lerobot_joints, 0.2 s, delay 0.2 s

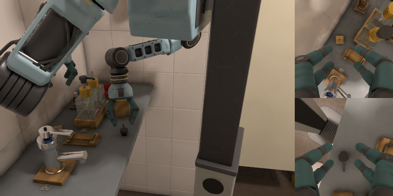R joints 4 26 -57 109 33 -81 25, 232 -23 892, -17 26 -95, 84 54 0, 42, tips 19 -29 131, 19 29 131, -19 29 131, -19 -29 131. L joints 35 28 -59 116 34 -90 112, 427 41 1048, 30 -16 -94, -68 -73 -9, 39, tips 19 28 131, 19 -28 131, -19 -28 131, -19 28 131. Torso joints 903. Base. Camera -150 623 1376, 36 -81 -47, -92 -39 -2
{"right_j1.pos": 3.7, "right_j2.pos": 25.9, "right_j3.pos": -56.8, "right_j4.pos": 109.0, "right_j5.pos": 33.0, "right_j6.pos": -81.2, "right_j7.pos": 24.7, "right_grip.pos": 37, "right_thumb_x.pos": 18.6, "right_thumb_y.pos": -28.8, "right_thumb_z.pos": 131.1, "right_index_x.pos": 18.6, "right_index_y.pos": 29.1, "right_index_z.pos": 130.7, "right_middle_x.pos": -18.6, "right_middle_y.pos": 28.8, "right_middle_z.pos": 131.0, "right_ring_x.pos": -18.6, "right_ring_y.pos": -28.8, "right_ring_z.pos": 130.9, "left_j1.pos": 34.9, "left_j2.pos": 28.2, "left_j3.pos": -59.4, "left_j4.pos": 115.5, "left_j5.pos": 33.5, "left_j6.pos": -90.4, "left_j7.pos": 111.5, "left_grip.pos": 35, "left_thumb_x.pos": 18.6, "left_thumb_y.pos": 27.7, "left_thumb_z.pos": 131.1, "left_index_x.pos": 18.6, "left_index_y.pos": -28.0, "left_index_z.pos": 131.3, "left_middle_x.pos": -18.6, "left_middle_y.pos": -27.8, "left_middle_z.pos": 131.2, "left_ring_x.pos": -18.6, "left_ring_y.pos": 27.8, "left_ring_z.pos": 131.0, "t1.pos": 902.6, "forward.pos": 0.0, "left.pos": 0.0, "turn_left.pos": 0.0}

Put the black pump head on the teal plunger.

{"right_j1.pos": 2.9, "right_j2.pos": 24.8, "right_j3.pos": -57.8, "right_j4.pos": 103.0, "right_j5.pos": 31.8, "right_j6.pos": -75.8, "right_j7.pos": 22.4, "right_grip.pos": 41, "right_thumb_x.pos": 18.6, "right_thumb_y.pos": -30.8, "right_thumb_z.pos": 131.2, "right_index_x.pos": 18.6, "right_index_y.pos": 31.1, "right_index_z.pos": 130.7, "right_middle_x.pos": -18.6, "right_middle_y.pos": 30.8, "right_middle_z.pos": 131.0, "right_ring_x.pos": -18.6, "right_ring_y.pos": -30.8, "right_ring_z.pos": 130.9, "left_j1.pos": 34.9, "left_j2.pos": 28.2, "left_j3.pos": -59.4, "left_j4.pos": 115.5, "left_j5.pos": 33.5, "left_j6.pos": -90.4, "left_j7.pos": 111.5, "left_grip.pos": 36, "left_thumb_x.pos": 18.6, "left_thumb_y.pos": 27.8, "left_thumb_z.pos": 131.1, "left_index_x.pos": 18.6, "left_index_y.pos": -28.2, "left_index_z.pos": 131.2, "left_middle_x.pos": -18.6, "left_middle_y.pos": -28.1, "left_middle_z.pos": 131.4, "left_ring_x.pos": -18.6, "left_ring_y.pos": 28.0, "left_ring_z.pos": 131.0, "t1.pos": 902.6, "forward.pos": -0.1, "left.pos": 0.0, "turn_left.pos": 0.0}
